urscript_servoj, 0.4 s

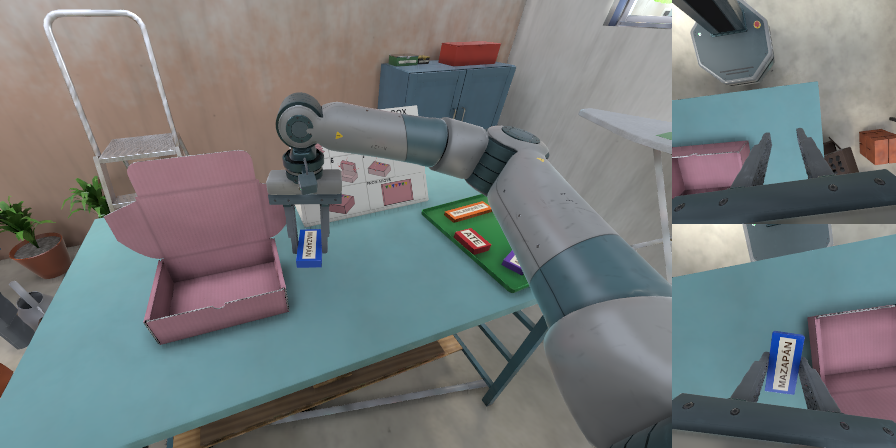R joints 92 33 -79 105 -85 101 -87, 575 -139 913, 0 0 -100, 33 94 0, 49. L joints 113 59 -94 123 109 -97 65, 469 302 977, 0 0 -100, 0 100 0, 44. Torso joints 574. Base. Head -21 37. Camera 134 -30 1315, 74 -28 -61, -35 -94 0
servoj([1.6002, 0.5742, -1.3857, 1.8412, -1.4911, 1.7606, -1.5233]) # right
rq_move(157) # right
servoj([1.9771, 1.0309, -1.6405, 2.1520, 1.9004, -1.6921, 1.1316]) # left
rq_move(167) # left
set_torso([0.574])
set_base([0.000, 0.000, 0.0000])
set_head([-0.3604, 0.6496])

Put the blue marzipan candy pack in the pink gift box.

servoj([1.6078, 0.2811, -1.3988, 1.6181, -1.5256, 1.7464, -1.6219]) # right
rq_move(177) # right
servoj([1.9774, 1.0317, -1.6399, 2.1523, 1.9009, -1.6917, 1.1311]) # left
set_base([0.000, 0.000, -0.0001])
